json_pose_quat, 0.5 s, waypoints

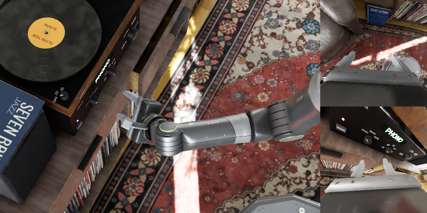R 477 -456 56, 41 -74 -53, -39 -67 63, 56. L 526 241 121, 24 -20 -95, -54 -84 5, 110. Camera 550 141 1358, -12 -40 -91, -98 17 5
{"right": {"position": [0.477, -0.456, 0.056], "rotation": [0.395, 0.870, -0.097, 0.279], "gripper": 0.056}, "left": {"position": [0.526, 0.241, 0.121], "rotation": [0.066, 0.949, -0.274, 0.143], "gripper": 0.110}}

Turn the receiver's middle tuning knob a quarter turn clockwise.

{"right": {"position": [0.466, -0.536, 0.054], "rotation": [0.530, 0.820, -0.047, 0.211]}, "left": {"rotation": [0.066, 0.949, -0.274, 0.144]}}
